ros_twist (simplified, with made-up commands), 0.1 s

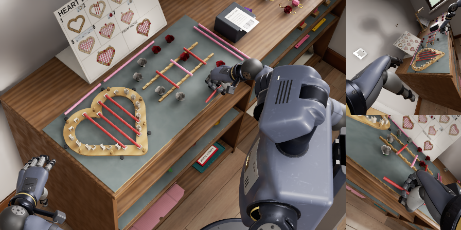R 218 -508 4, 0 0 -100, 89 -46 0, 0, tips 18 38 104, 19 55 107, 6 44 70, -10 40 62, -21 39 56. L 660 70 247, -3 -40 -91, -5 91 -40, 96, tips 15 12 123, 21 -106 124, 4 -106 125, -13 -107 122, -28 -104 102. Camera 296 711 1621, 3 -56 -83, -99 -14 5

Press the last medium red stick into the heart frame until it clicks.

right_twist: {linear: {x: 0.015, y: 0.016, z: 0.084}, angular: {x: 0.00, y: 0.00, z: 0.00}}
right_gripper: {position: 0.000}
right_thumb: {thumb_x: 0.000, thumb_y: 0.000, thumb_z: 0.000}
right_index: {index_x: 0.000, index_y: 0.000, index_z: 0.000}
right_middle: {middle_x: 0.000, middle_y: 0.000, middle_z: -0.016}
right_ring: {ring_x: 0.001, ring_y: -0.001, ring_z: -0.015}
right_little: {little_x: 0.000, little_y: 0.000, little_z: 0.000}
left_twist: {linear: {x: 0.000, y: 0.000, z: 0.000}, angular: {x: 0.00, y: 0.00, z: 0.00}}
left_gripper: {position: 0.096}
left_thumb: {thumb_x: 0.000, thumb_y: 0.000, thumb_z: 0.000}
left_index: {index_x: 0.000, index_y: 0.000, index_z: 0.000}
left_middle: {middle_x: 0.000, middle_y: 0.000, middle_z: 0.000}
left_ring: {ring_x: 0.000, ring_y: 0.000, ring_z: 0.000}
left_little: {little_x: 0.000, little_y: 0.000, little_z: 0.000}
